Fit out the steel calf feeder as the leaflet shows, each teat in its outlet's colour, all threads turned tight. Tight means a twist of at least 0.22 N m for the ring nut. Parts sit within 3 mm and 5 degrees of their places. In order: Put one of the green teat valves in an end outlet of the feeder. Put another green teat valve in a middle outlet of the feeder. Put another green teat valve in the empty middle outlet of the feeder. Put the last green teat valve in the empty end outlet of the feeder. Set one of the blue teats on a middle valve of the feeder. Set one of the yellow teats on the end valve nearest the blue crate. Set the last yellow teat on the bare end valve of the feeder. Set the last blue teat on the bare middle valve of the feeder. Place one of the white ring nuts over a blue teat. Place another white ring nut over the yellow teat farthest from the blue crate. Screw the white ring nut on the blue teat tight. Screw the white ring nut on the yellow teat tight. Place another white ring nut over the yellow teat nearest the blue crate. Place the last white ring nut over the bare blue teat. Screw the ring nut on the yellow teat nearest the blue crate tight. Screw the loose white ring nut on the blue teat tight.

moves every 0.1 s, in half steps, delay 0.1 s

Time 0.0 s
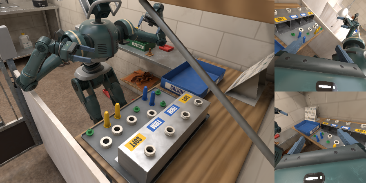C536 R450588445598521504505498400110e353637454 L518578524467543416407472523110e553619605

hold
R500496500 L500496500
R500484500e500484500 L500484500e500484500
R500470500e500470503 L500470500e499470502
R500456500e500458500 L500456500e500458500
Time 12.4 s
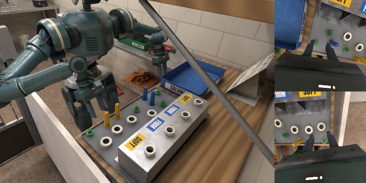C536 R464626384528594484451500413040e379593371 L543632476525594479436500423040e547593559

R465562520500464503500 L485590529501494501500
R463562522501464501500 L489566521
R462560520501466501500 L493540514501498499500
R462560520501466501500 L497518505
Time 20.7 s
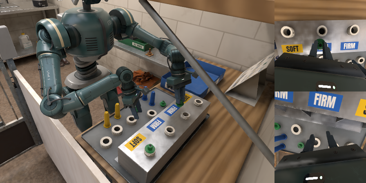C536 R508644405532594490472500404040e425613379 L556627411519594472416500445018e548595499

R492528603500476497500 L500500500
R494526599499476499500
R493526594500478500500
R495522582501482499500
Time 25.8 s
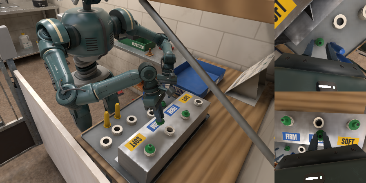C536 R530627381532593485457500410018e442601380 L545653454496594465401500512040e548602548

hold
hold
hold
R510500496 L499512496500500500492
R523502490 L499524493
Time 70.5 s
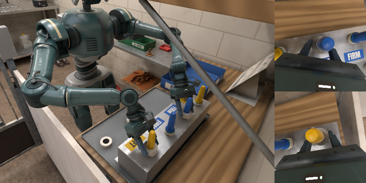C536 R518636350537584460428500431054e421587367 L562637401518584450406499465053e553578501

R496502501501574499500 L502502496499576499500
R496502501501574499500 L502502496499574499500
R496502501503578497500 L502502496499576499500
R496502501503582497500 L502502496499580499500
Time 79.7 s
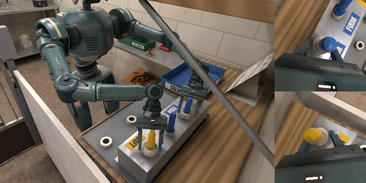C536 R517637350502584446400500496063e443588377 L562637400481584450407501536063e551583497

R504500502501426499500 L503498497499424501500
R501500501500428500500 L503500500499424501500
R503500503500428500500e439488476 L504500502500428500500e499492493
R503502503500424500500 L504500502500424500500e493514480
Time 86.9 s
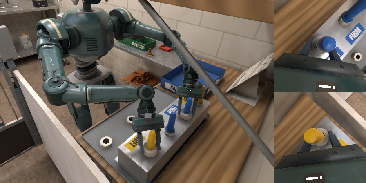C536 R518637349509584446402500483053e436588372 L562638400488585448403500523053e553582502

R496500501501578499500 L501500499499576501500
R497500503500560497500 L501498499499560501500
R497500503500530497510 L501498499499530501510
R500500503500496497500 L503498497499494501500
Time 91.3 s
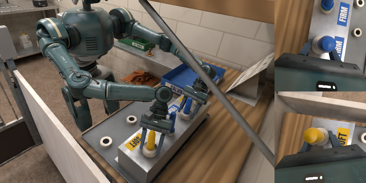C536 R517638350481584449406500535054e452588383 L561638400463584461428500569054e546584487

hold
R500500503500500497510 L504498499499498501510
R501500501500488497509 L504498499499486501509
R500498500500470497500 L503500497500470500500
R501498499500448500500 L501502499500448500500
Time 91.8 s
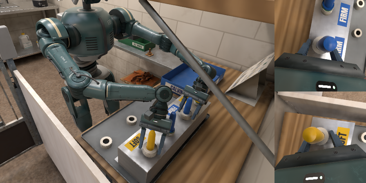C536 R517638350483584448405500532063e451588382 L562638400464584459425500567063e547584488

R501500499500428500500 L504500499500428500500
R503500500500422500500 L504498499499422501500
R503500500500424500500 L501498499499422501500
R504502502501426499500 L503500500499424501500
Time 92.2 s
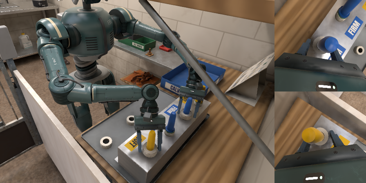C536 R517638350508584446401500485063e438589374 L562638400487584448403501526063e553582501

R503502503501428499500 L503500500500428500500
R501500501500428500500e440488478 L503500500500428500500e498502489
R503500500500424500500 L503500500499422501500
R504498502500418500500 L504502502499414501500
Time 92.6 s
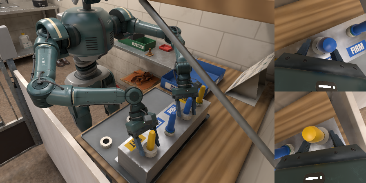C536 R518638350535584459424501435063e424587368 L563638400516584448404501472063e554578502

R503498503499416499500 L504496502499412499500
R500500503499418499500 L503500503499416499500
R501500501500418500500 L503500503500418500500
R503500503499418501500 L501502504499418501500
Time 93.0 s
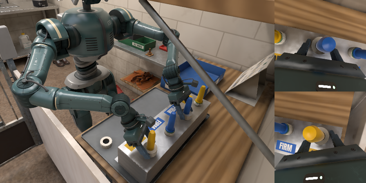C536 R518638351552584487474501403063e415586366 L563638400543584467438500421063e549579492

R501500504497416500500 L500500503499416501500
R498502504499412499500 L500500503500414500500
R498500504500420500500 L498500504500422500500
R501500504500438500500 L496502504500440500500
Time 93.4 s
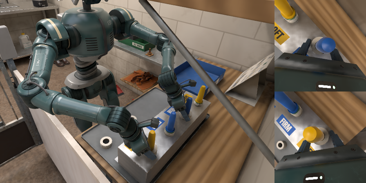C536 R518638351550584519535501406063e421588367 L564638401554584498496500400063e538580476

R503498503499468499486 L498500504500470500486
R500500500499504499500 L501498501499506499500
R499500499499538501500 L503498497499538499500
R500502497499566501500 L504500496500566500500
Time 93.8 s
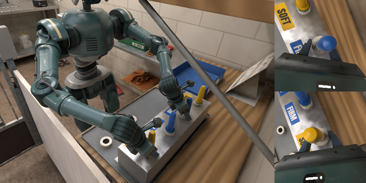C536 R519638352545584532557501418054e427588369 L563639402553584511520500402054e532581470

R500502497500578500500 L503500495500580500493
R499502499500580500492 L503500495501582499493
R497502500501580501500 L503500495501580499504
R497502500503580500500e489504499 L503500495501582499500
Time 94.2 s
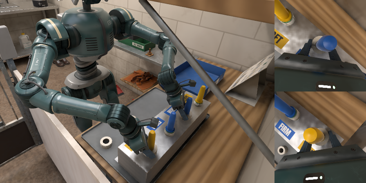C536 R519638351554584504508500400053e417587366 L563639401551584483468500405053e544580484

R497502500501580499500 L503500495501584499500
R497502500503584500504 L503500495501586499500
R496502501503584500500 L503500495501586499500
R496502501503580500500e549500510 L500500497501584499500e513496539
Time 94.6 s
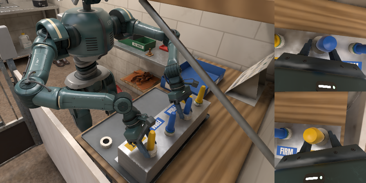C536 R519638350547584473450500414053e418587366 L563638400532584457421500439054e552579498

R496502501501580499500 L499500501500582497500
R494500500501582499500 L499500501500582497492
R493500501504582499490 L498500504501582499500
R496500498501578499500 L500500503500580497500
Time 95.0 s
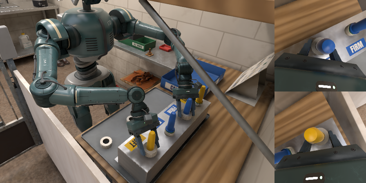C536 R518638350526584452412500452054e429588369 L562638399504584446400499491055e554580503

R498500494501572499500 L500500506499572499500
R498500494500564500500 L501500504499566499500
R497500497500560500500 L501500501499562499500
R496500501500552497500 L501500501499550499500
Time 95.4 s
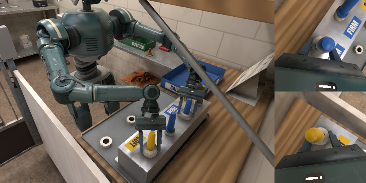C536 R517638349500584446400499499054e442589376 L561638400478584450408499539055e551584499

R498500504500542497500 L503500503500538500500
R497500500500530497500 L505498506499530499500
R497500497499522499500 L505498506499526499500
R496500496499520499500 L505498503500520497500
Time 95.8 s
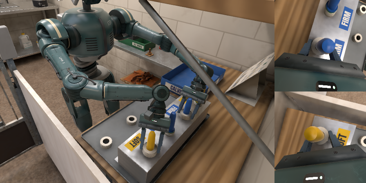C536 R517638350486584448403500525054e450589381 L561638400466584457421499562054e548585491

R497500497500518500500 L505498503500516497500
R497500497501514499500 L505498503499512499500
L505498503499510499500
hold
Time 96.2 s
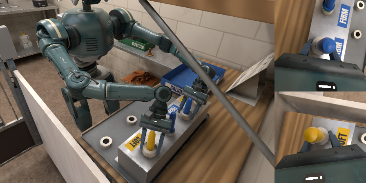C536 R517638350483584449405500532054e452588382 L561638400463584460426499567054e546585488

hold
R499498499499508499515 L505498503499508499514
L505496503
R500496500 L501494501
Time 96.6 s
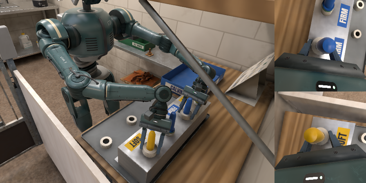C536 R517638350482584449406500533057e452588382 L562638400463584460426500568059e546585487

R500494503
R501494501 L499494501
R501492501 L499492501
R504480507 L500480500
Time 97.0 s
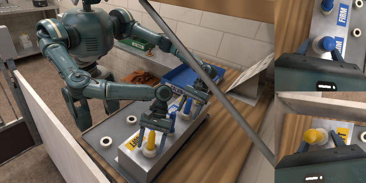C536 R517637350481584449407501536068e452588382 L562637400462584461428500570068e546584487

R503464513 L500466500
R506444522500498500500 L500438500
R505432530500494500508e503454492 L500414500
R492448534500484500500e480462478 L499398501
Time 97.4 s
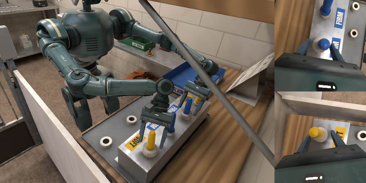C536 R518629352482584449406501535068e452585382 L562629400462584461428500570068e547580488

R471480531501472501500e454482463 L494402502500498500508
R462510523501468501500e444498461 L474440504501488499500
R463520519500470500500 L454484508501478499500
R463528519500470500500 L439514516500472500500
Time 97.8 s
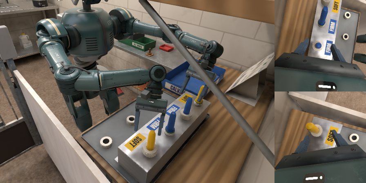C536 R513623359491584446402501518076e444579375 L559611401464584460426501567076e549572491

R461530519501466501500 L425530518499468501500
R456532520501464501500 L414542520499464501500
R455532521500464500500 L409544521499464501500e514498549
R456532523500464500500 L412544521499464501500
